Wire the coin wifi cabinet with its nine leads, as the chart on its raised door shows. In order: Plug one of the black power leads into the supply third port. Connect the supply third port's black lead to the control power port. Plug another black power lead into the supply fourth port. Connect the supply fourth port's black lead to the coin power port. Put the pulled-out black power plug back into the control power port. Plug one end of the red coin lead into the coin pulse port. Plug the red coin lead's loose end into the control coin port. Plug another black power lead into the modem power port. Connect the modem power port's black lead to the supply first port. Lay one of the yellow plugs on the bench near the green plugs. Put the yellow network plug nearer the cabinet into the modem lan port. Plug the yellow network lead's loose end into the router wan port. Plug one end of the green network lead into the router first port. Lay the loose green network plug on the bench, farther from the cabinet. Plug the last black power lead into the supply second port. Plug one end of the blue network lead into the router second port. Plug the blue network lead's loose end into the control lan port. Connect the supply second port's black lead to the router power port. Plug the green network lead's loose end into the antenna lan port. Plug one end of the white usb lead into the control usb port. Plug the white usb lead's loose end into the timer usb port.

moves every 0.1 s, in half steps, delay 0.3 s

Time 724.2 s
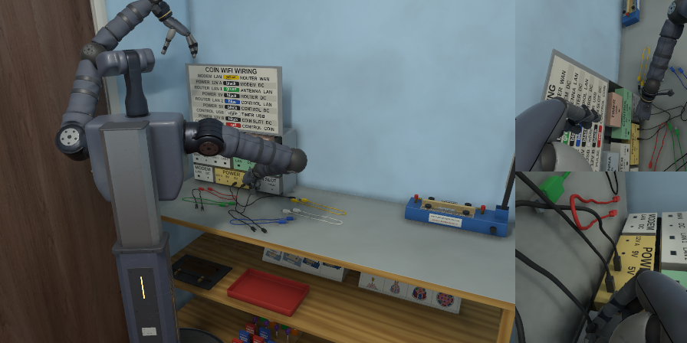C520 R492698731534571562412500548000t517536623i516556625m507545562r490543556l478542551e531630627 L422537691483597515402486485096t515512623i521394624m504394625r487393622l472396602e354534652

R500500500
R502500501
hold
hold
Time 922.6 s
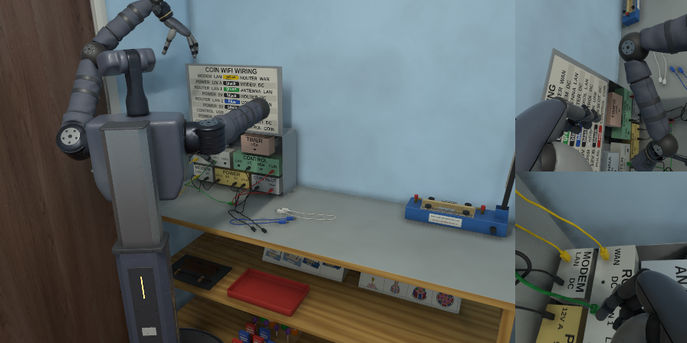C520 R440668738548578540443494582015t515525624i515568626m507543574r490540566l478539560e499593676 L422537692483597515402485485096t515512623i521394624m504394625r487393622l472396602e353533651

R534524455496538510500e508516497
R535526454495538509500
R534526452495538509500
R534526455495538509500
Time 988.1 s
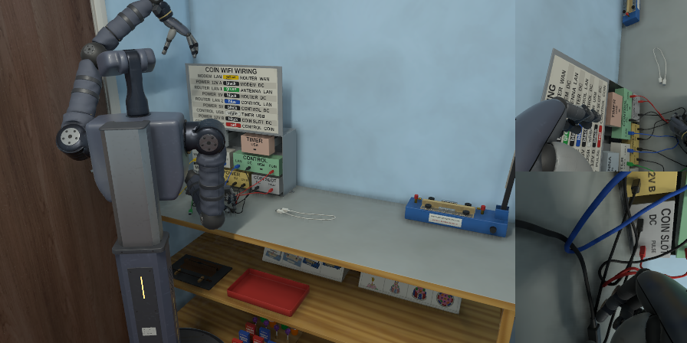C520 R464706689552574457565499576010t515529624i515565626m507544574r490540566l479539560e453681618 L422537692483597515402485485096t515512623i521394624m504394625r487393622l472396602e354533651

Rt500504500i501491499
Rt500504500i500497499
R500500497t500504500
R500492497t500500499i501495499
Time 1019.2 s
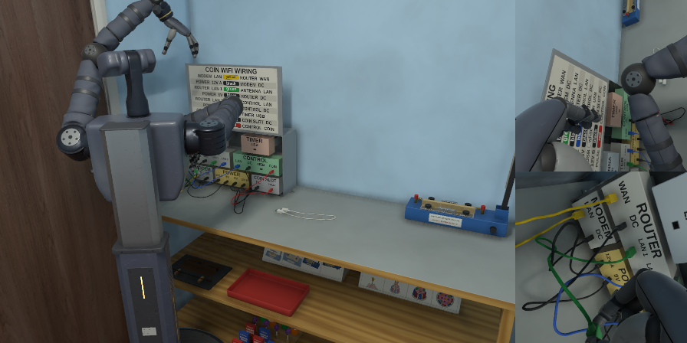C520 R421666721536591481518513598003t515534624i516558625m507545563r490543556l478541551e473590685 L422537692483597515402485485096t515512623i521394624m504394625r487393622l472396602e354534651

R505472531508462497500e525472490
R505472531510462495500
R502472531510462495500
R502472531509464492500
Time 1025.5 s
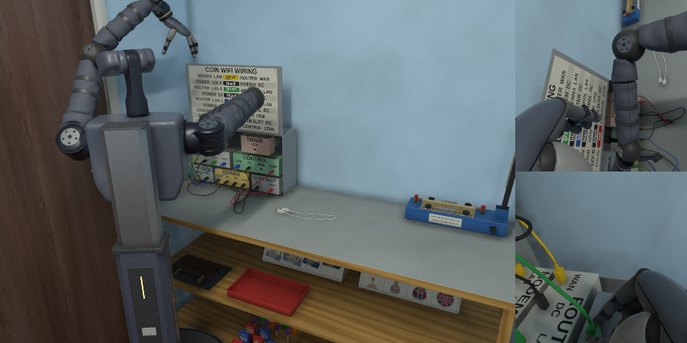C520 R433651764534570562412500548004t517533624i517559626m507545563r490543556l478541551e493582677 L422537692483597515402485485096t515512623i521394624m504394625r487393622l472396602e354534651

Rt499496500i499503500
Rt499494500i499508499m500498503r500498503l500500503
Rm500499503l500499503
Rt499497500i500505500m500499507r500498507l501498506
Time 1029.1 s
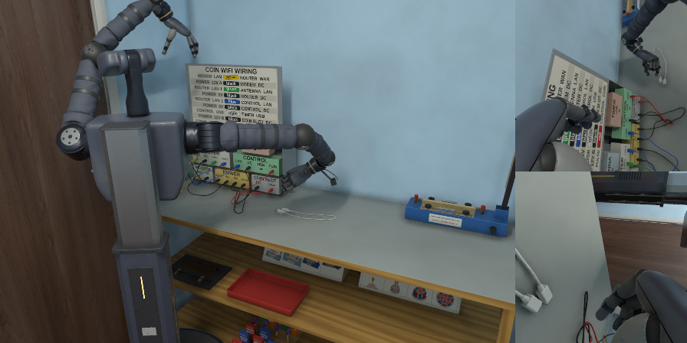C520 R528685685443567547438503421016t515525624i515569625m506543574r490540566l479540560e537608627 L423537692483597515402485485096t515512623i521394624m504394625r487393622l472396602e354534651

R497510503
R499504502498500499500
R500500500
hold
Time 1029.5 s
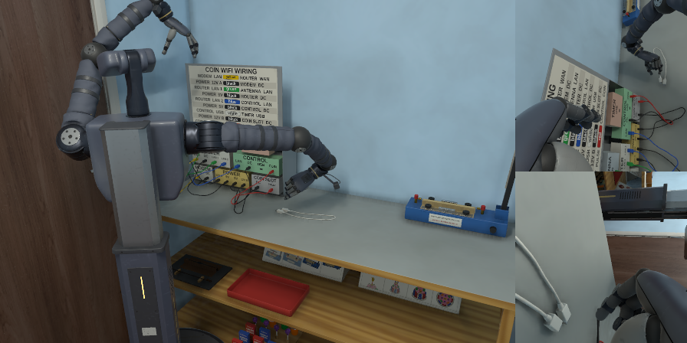C520 R529691684442570541442500418016t515525624i515569625m506543574r490540566l479540560e534612632 L422537692483597515402485485096t515512623i521394624m504394625r487393622l472396602e354534651

R500500500t500502500i500498500
R501510498500498500500t500504499i500496499
R504522498500494500500t500502500i500498500e488512526
R508544499500486500500t500504499i500496499
R510562501501482498500t500500501i500500501
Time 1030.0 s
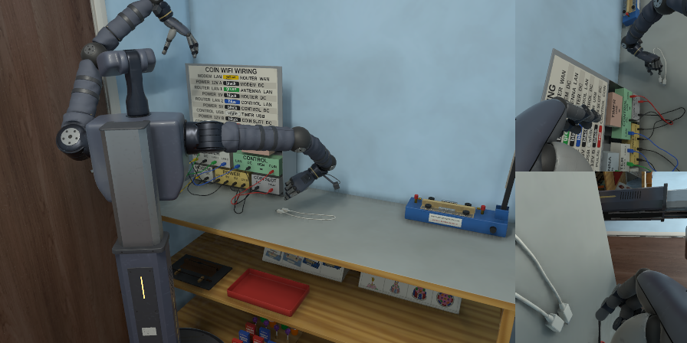C520 R529692684442570541443500418014t515527624i515567625m506543574r490540566l479540560e534612633 L422537692483597515402485485096t515512623i521394624m504394625r487393622l472396602e354534651

R502562501498484499500t500503500i500496499
R495546503498486499500t500498501i500501501
R486524507501490498500i500501500
R483510507501494498500
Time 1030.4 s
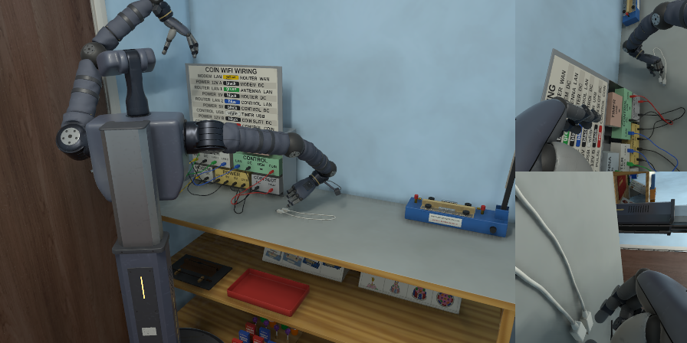C520 R531703683438571534452500412010t515529624i515565625m506543574r490540566l479540560e526623644 L423537692483597515402485485096t515512623i521394624m504394625r487393622l472396602e353533651

R488502505500496500500
R492500503
hold
hold
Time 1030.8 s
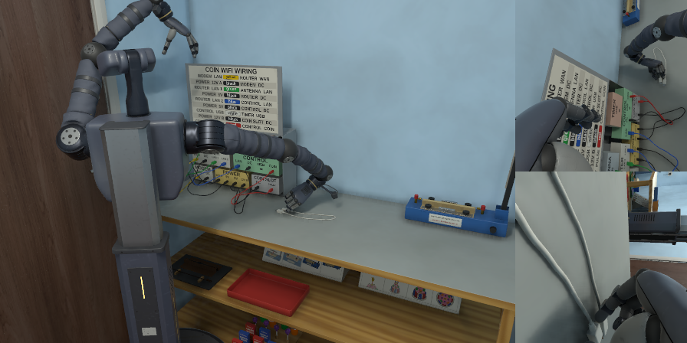C520 R528706684436571531457500410012t515527624i516566625m506543574r490540566l479540560e523627647 L422537692483597515402485485096t515512623i521394624m504394625r487393622l472396602e353533651

hold
R498500499t500505500i500496500
R497502497500504500500t500506500
Ri500495500
Rt500505500i500495500
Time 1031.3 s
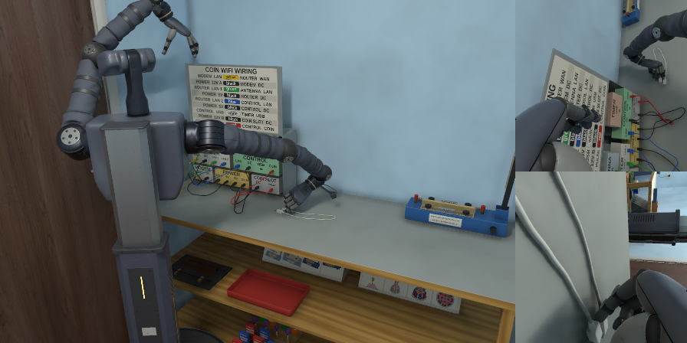C520 R527706685436571531457500410011t515528625i516565625m506543574r490540566l479540560e523626647 L422537692483597515402485485096t515512623i521394624m504394625r487393622l472396602e353533651

Rt500505500i500495500
Rt500504499i500496499
Rt501513495i502487495m500500498r500501498l500500498
R500498500t503520492i504480492m500500497r500500497
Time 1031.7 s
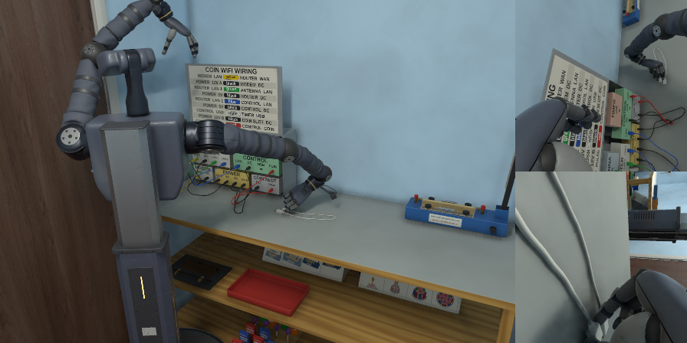C520 R527706684437571532455500411005t515533625i515561626m506543574r490540566l479540560e524626646 L422537692483597515402485485096t515512623i521394624m504394625r487393622l472396602e353533651

R500494500t501513496i502488496m500500497r500500497l501500497
R500486500t501512496m500500497r500500497
R500470500m500500497r500500497l501500498
R500456500503504500500m500500497r500500497l500500498
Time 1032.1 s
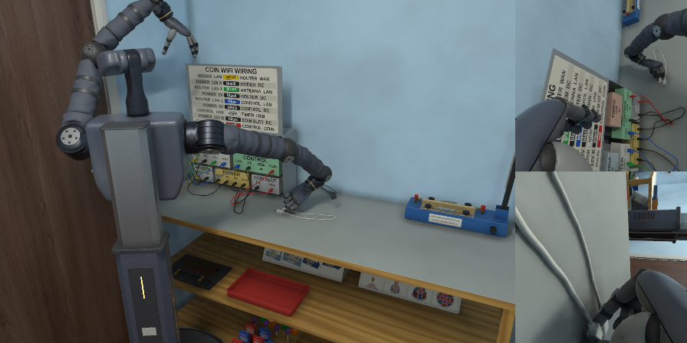C520 R527706684437571532456500410002t515534624i517560625m506543572r490540564l479540558e524625646 L422537692483597515402485485096t515512623i521394624m504394625r487393622l472396602e353533651

R497450503511512499500
R495450506520520501500t502515495i502486494m500500497r500500497l500500498
R496466502516516500500t502518494i503483493m500500497l500501498
Rt503520492i504480492m500500497r500501498l500501498
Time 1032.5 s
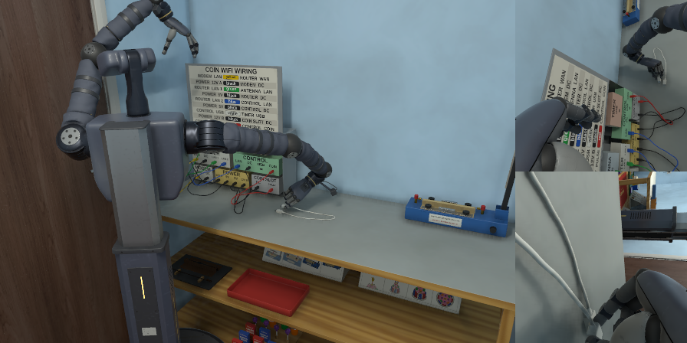C520 R527699685438570534454502411003t515534624i516560625m506544568r490540560l479540555e531616639 L422537692483597515402485485096t515512623i521394624m504394625r487393622l472396602e353533651

R499498502502502501500t502518493i503483493m500500497r500501498l500501498
Rt502512496i501489496m500501498
Rt502511497m500501498r499501499l500501499
Rm500501499l500501499
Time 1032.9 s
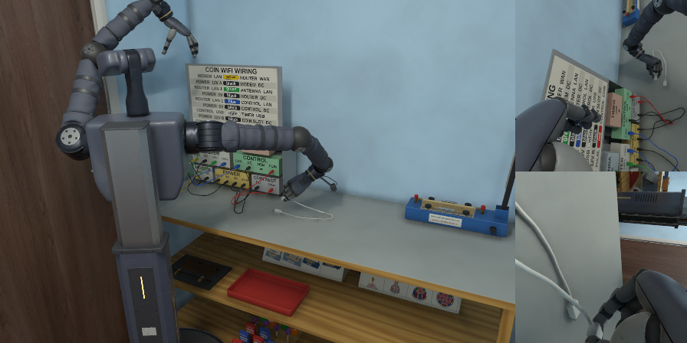C520 R527693686441567546446509416002t515535624i517560625m507544565r490541558l479541553e534611632 L422537691483597515402485485096t515512623i521394624m504394625r487393622l472396602e353533651

R499496502502502501500r499502499
R495480509510512501500
R490462518520522501500
R486454522521530503500t502513496i502487496
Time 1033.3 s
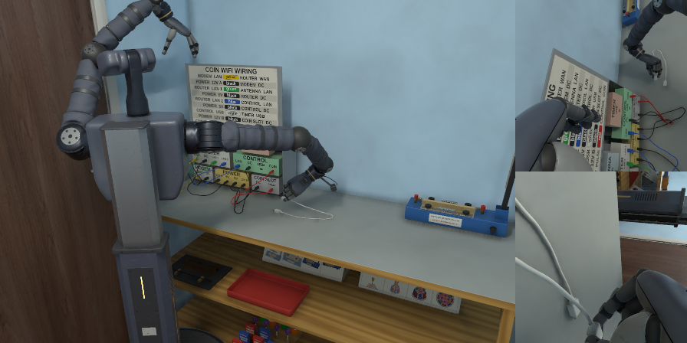C520 R526693686441566546445509417003t515534624i516560625m507545563r490541556l478542551e534611632 L423537692483597515402485485096t515512623i521394624m504394625r487393622l472396602e353533651

R485454527520534504500t502516494i503484494
R484458531517536504500t502519493i503482493
R483460535516536506500t502521492i503479491
R481464537512536508500t503523491i504476490
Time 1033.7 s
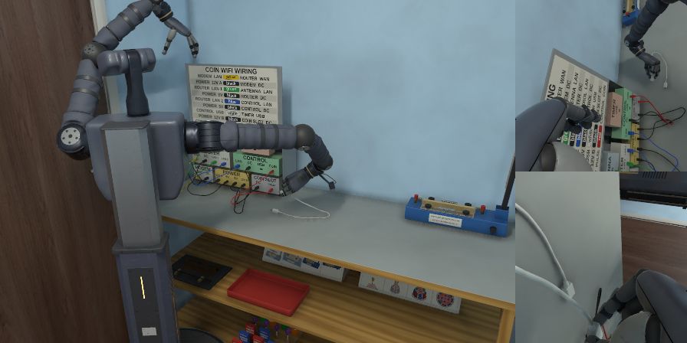C520 R524684692452557566429519432003t515534624i516560625m507545563r490543556l478542551e538605619 L422537692483597515402485485096t515512623i521394624m504394625r487393622l472396602e353533651

R480464538511538509500t503526489i505474488
R478464537508538509500
R476466537505538510500
R472466539505538510500
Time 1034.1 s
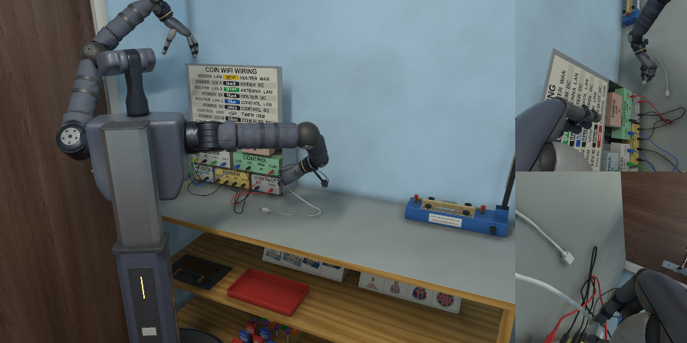C520 R521677699467549581415521452003t515535624i516559625m507545563r490543556l478542551e540602610 L422537692483597515402485485096t515512623i521394624m504394625r487393622l472396602e353533651

R466468536502538510500
R461472532498536511500
R452476530497536513500
R446482525495536512500
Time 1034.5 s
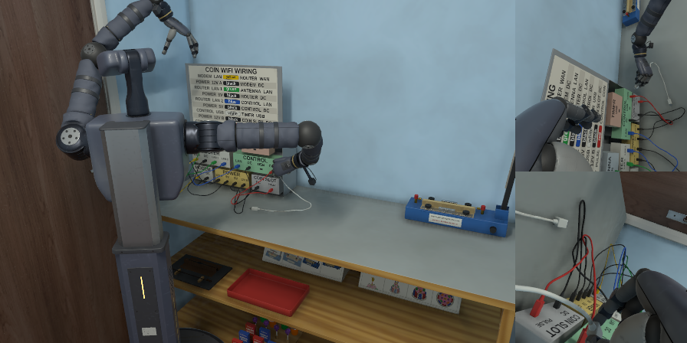C520 R517670708488545589403516479002t515535624i516560625m507545563r490543556l478542551e540600605 L422537692483597515402485485096t515512623i521394624m504394625r487393622l472396602e354533651

R443490517492536512500
R441498510490536512500
R440502508487536512500
R440508511485534511500
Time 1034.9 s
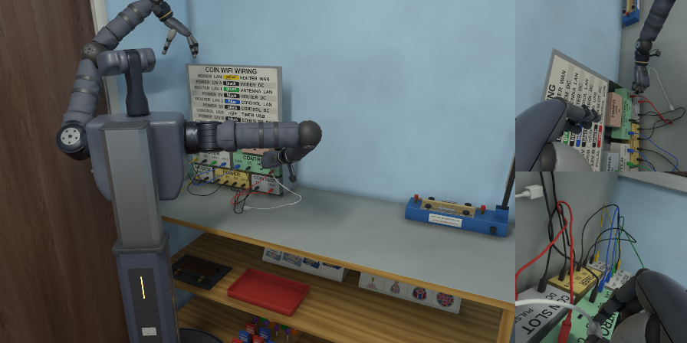C520 R507665714508548588400507506002t515535624i516560625m507545563r490543556l478542551e540599605 L422537692483597515402485485096t515512623i521394624m504394625r487393622l472396602e354533651

R446514517482532511500
R465522528480530511500t503518493i502481492
R483528538478528510500t502511497i501489496
R500526537482522506500
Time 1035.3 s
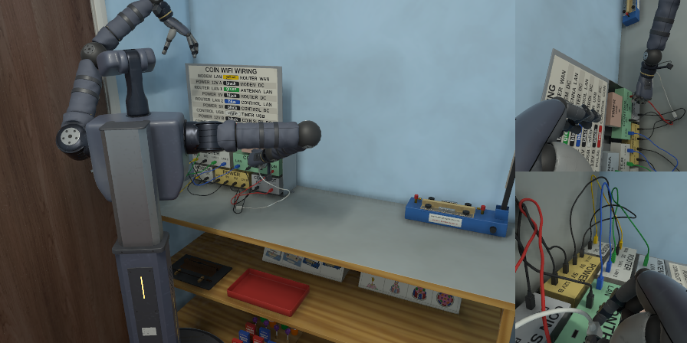C520 R495667716525558578405500531002t515535624i516560625m507545562r490543556l478542551e540602612 L422537692483597515402485485096t515512623i521394624m504394625r487393622l472396602e353533651

R509520529489514504500t503514495i503486495
R508514518t502513496i502488496
R505508510t502512496i502489496
hold
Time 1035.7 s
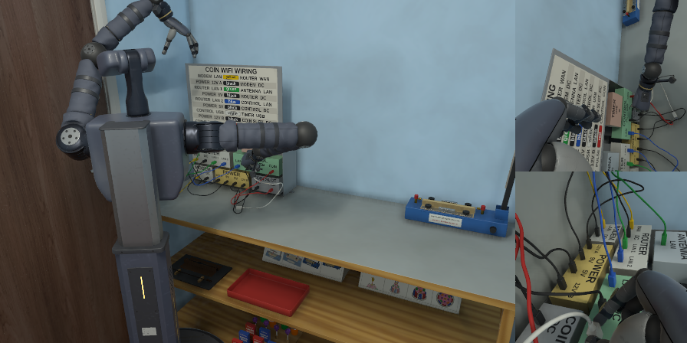C520 R493673723534570563412500548004t515534624i516560625m507545562r490543556l478542551e538604622 L422537692483597515402485485096t515512623i521394624m504394625r487393622l472396602e353533651

hold
R500500500
hold
hold
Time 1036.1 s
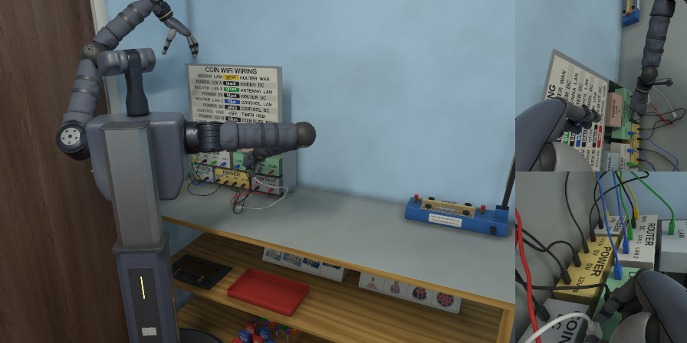C520 R494675724535570562413500549003t516534624i516560625m507545563r490543556l478542551e538605624 L423537692483597515402485485096t515512623i521394624m504394625r487393622l472396602e353533651

hold
hold
hold
R505500504500504500500
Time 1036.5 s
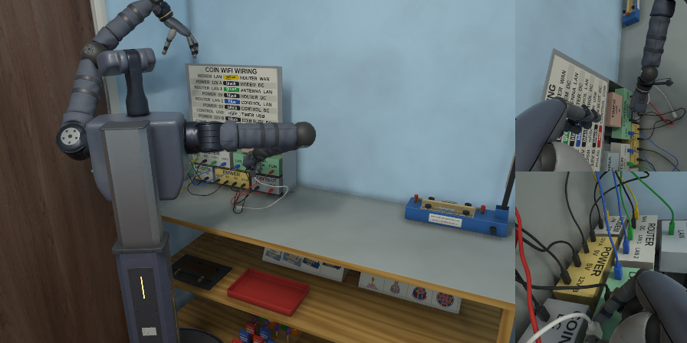C520 R494675724535570562413500549003t516534624i516560625m507545563r490543556l478542551e538605624 L422537692483597515402485485096t515512623i521394624m504394625r487393622l472396602e353533651

R508502507500508500500
R508502509
R506500508
R502498507
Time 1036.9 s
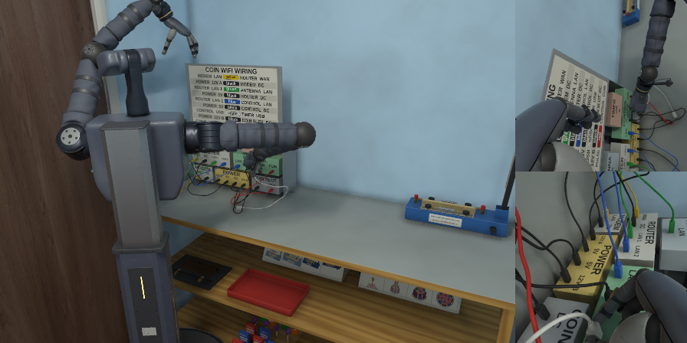C520 R495675725536570561414500551003t516534624i516560625m507545563r490543556l478542551e537605624 L422537692483597515402485485096t515512623i521394624m504394625r487393622l472396602e353533651

R500498506t501513496i501487496
R499498507t501516495i502484495
R499500507t501518493i503481493
R503502505t501520492i504478491
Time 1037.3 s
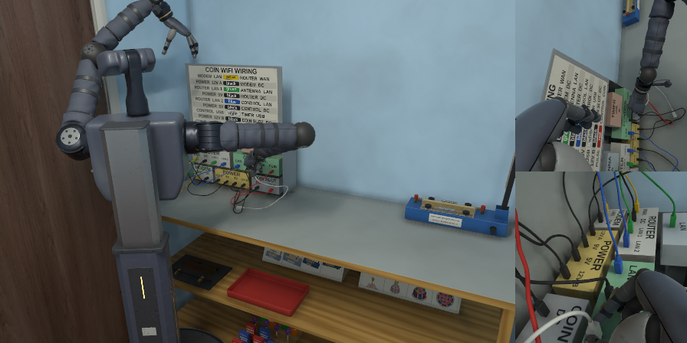C520 R495675726537570561415500552003t517534624i516560625m507545563r490543556l478542551e537606625 L422537692483597515402485485096t515512623i521394624m504394625r487393622l472396602e353533651

R507504501t500523491i504476489
R511500499t500524490i505473487
R513498501
R507496504
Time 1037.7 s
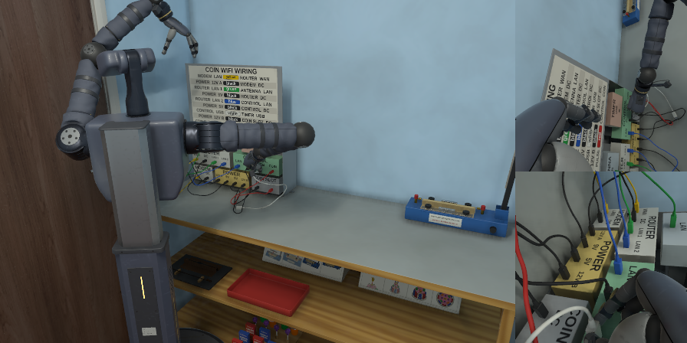C520 R495675727537570561414500552002t518536624i516560625m507545562r490543556l478542551e537606625 L422537692483597515402485485096t515512623i521394624m504394625r487393622l472396602e353533651

R503496508t501525489i505474488
R504500511
R506502511
hold
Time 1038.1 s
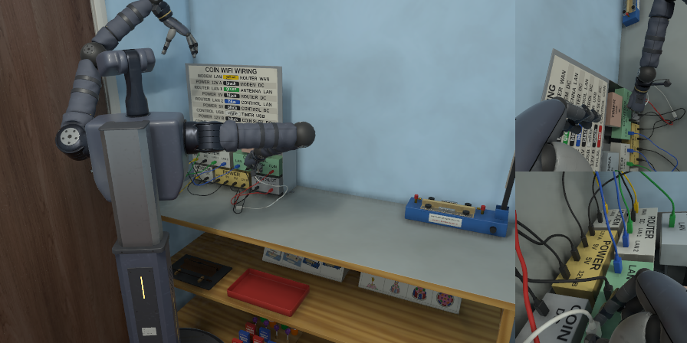C520 R495674726537571561414500552002t517535624i516560625m507545562r490543556l478542551e537605625 L422537692483597515402486485096t515512623i521394624m504394625r487393622l472396602e353533651

R506502508
Rt498524490
hold
hold
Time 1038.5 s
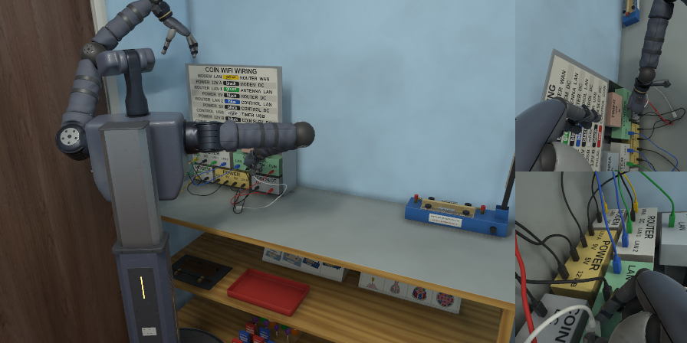C520 R495674727536571561414500552002t519536624i516560625m507545562r490543556l478542551e537605625 L422537691483597515402486485096t515512623i521394624m504394625r487393622l472396602e353533651

R513502509498498499500t498527488i506470485
R519502511500494500500t498530486i506468483
R522502514
R527502518
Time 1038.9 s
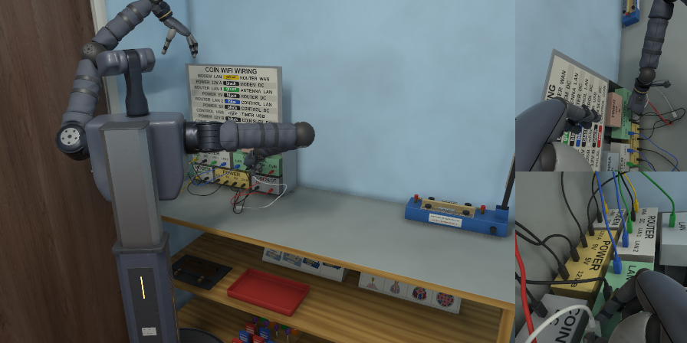C520 R495675727536571560414500551002t519536624i516560625m507545562r490543556l478542551e537605626 L422537691483597515402486485096t515512623i521394624m504394625r487393622l472396602e353533651

R524504521t500531485
R522504524
R523506523
R527508518500502497500
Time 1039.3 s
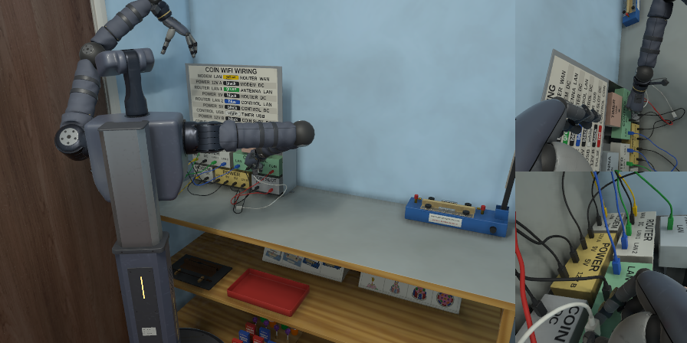C520 R496674727533571562413499548001t521537623i517561625m507545562r490543556l478542551e537605626 L422536691483597515402486485096t515512623i521394624m504394625r487393622l472396602e353533651

R527508515t496525487
hold
R515506507
R506506500
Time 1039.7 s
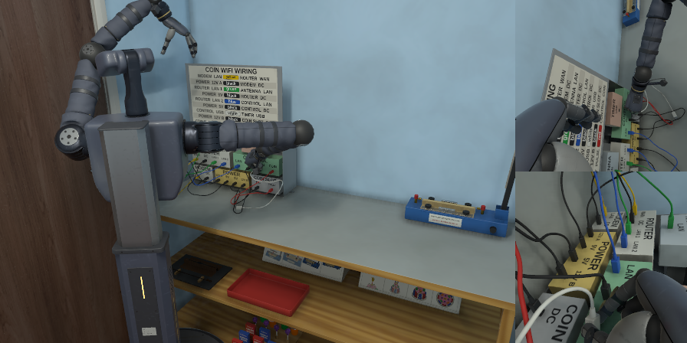C520 R496674729533571562412499548000t526542621i516564626m507545562r490543556l478542551e537604627 L421537691483597515402486485096t515512623i521394624m504394625r487393622l472396602e353533651

R506506500
hold
hold
hold
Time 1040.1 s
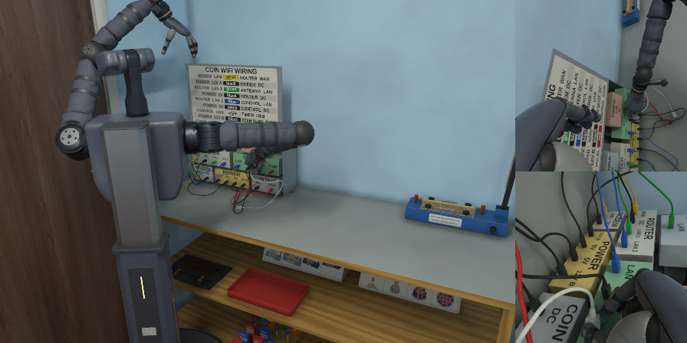C520 R496674728534571562413500549000t525542621i516564626m507545562r490543556l478542551e537605626 L422537692483597515402485485096t515512623i521394624m504394625r487393622l472396602e353533652

hold
hold
hold
R500504494498504499500
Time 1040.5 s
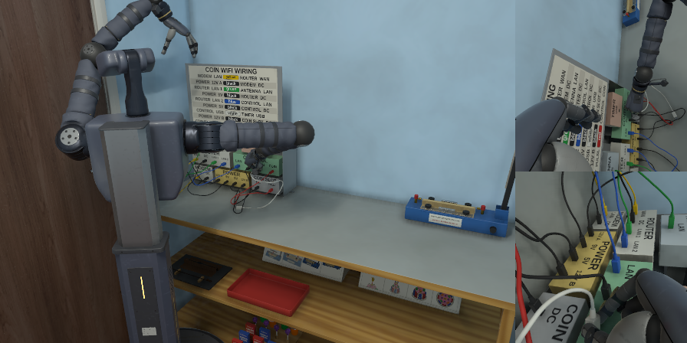C520 R496674728534571562413500549000t525542621i516564626m507545562r490543556l478542551e537605626 L422537692483597515402486485096t515512623i521394624m504394625r487393622l472396602e353533652

R494504489500508500500t495522489i506466484
R490504484500506500500t495522490i506468485
R490500484t494515494i504474490
R492498488t494508497i503483494m500501499r500501499l500500499
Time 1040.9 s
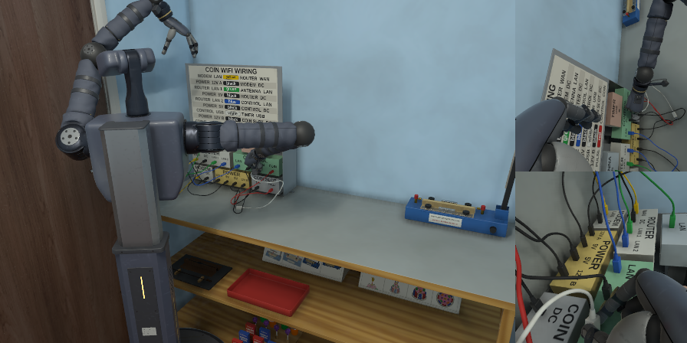C520 R496675727536571561414500551000t525541621i515563626m507545562r490543556l478542551e537605625 L422537692483597515402485485096t515512623i521394624m504394625r487393622l472396602e353533651

R494500492t494508497i501486495
Rt499511496i498487496
Rt502512496m500499501l500500501
hold
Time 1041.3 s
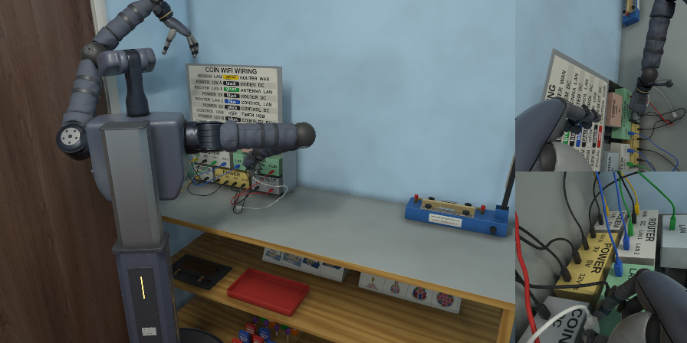C520 R494675725537571560415500552002t519537623i517562626m507546562r490543555l478542550e537606624 L422537692483597515402485485096t515512623i521394624m504394625r487393622l472396602e354533651

hold
Rt501512496i501488497r500500501l501500500
hold
hold
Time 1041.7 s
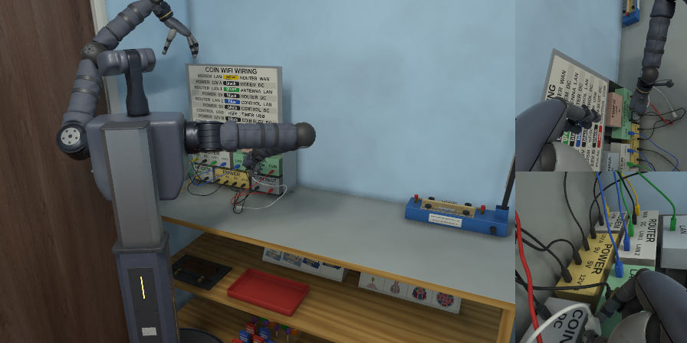C520 R494675725537571560415500552001t521537623i516563626m507545562r490543555l477542551e537606624 L423537692483597515402485485096t515512623i521394624m504394625r487393622l472396602e353533651

hold
R497496495
R492492488t499508497i501490497
R483484474501498498500t499506498i501491497
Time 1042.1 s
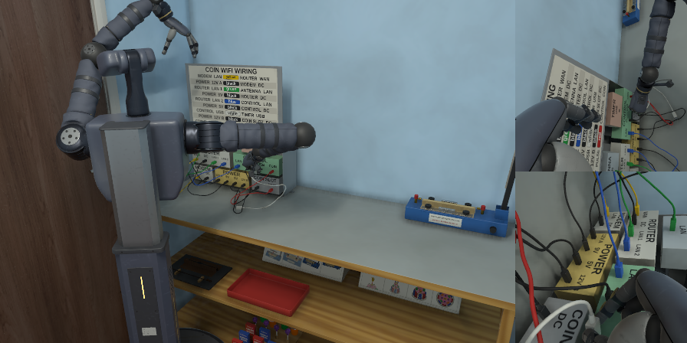C520 R494675724537571560415500552001t521538623i515563626m507545562r490543556l478542551e537606624 L422537692483597515402485485096t515512623i521394624m504394625r487393622l472396602e353533651

R470480461501496496500t498505498
R447482446498492490500t498504499i501492498
R423488436498486487500i501493498m500500501l500500501
R409498437499482486500t499505499r500499501l501499501
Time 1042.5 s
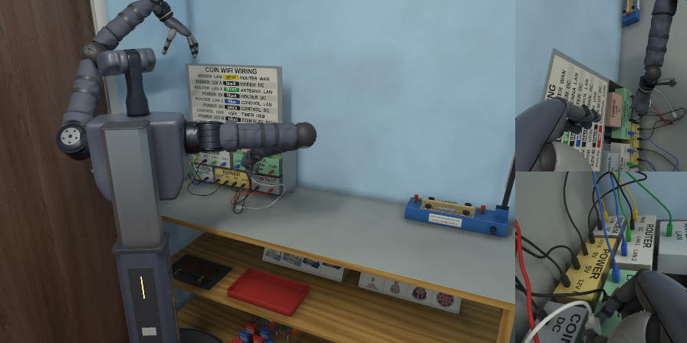C520 R490672719537570561414501551002t521537623i515563626m507545563r490543556l478542551e538605621 L422537692483597515402485485096t515512623i521394624m504394625r487393622l472396602e353533651

R405510439499480489500t499505498m500500502
R412522434498478493500r500499501l501499501
R424530426500476497500i501494499
R444538415500476500500t499505499m500500501r500500501l500500501
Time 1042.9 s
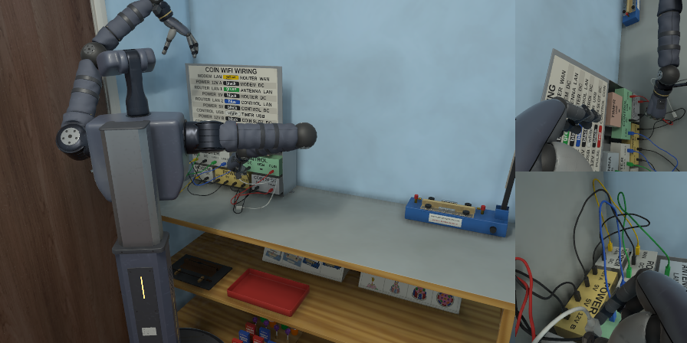C520 R472671706536567565409510540003t519536624i515562626m507545563r490543557l478541552e538606623 L422537692483597515402485485096t515512623i521394624m504394625r487393622l472396602e353533651

R466546405500476503500
R489552400498476506500t499504499
R503556402498478509500m500500501
R511560411498480509500
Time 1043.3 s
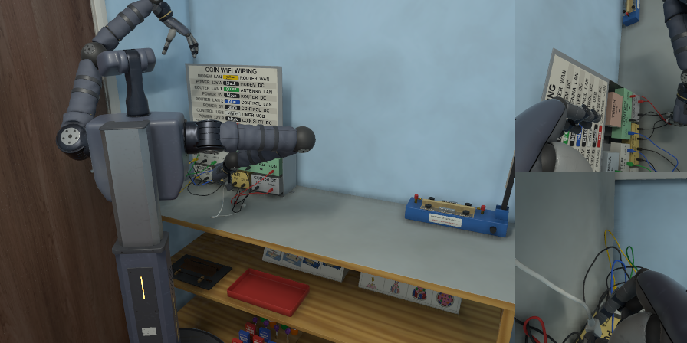C520 R460679689524567570403511523003t519535624i515562626m507544565r490542558l478541553e538610621 L422537692483597515402485485096t515512623i521394624m504394625r487393622l472396602e354533651

R511564420498480509500
R510566437495482509500
R506566457496484507500
R503556479498488506500
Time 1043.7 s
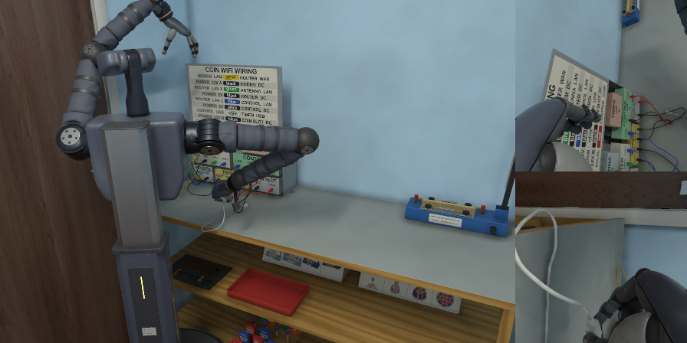C520 R460692669509569572400505508003t518535624i515562626m507544566r490542558l478541553e539607612 L422537692483597515402485485096t515512623i521394624m504394625r487393622l472396602e353533651

R502542491499492504500
R501526498
R500514500
hold
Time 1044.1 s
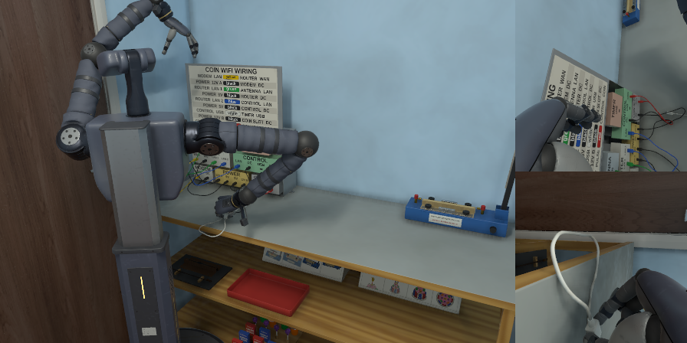C520 R461704663499570571400500499003t518535624i515562626m507544566r490542558l478541553e539612614 L423537692483597515402485485096t515512623i521394624m504394625r487393622l472396602e353533651

hold
hold
Rt500504499i500495499
Rt500502500i500498500
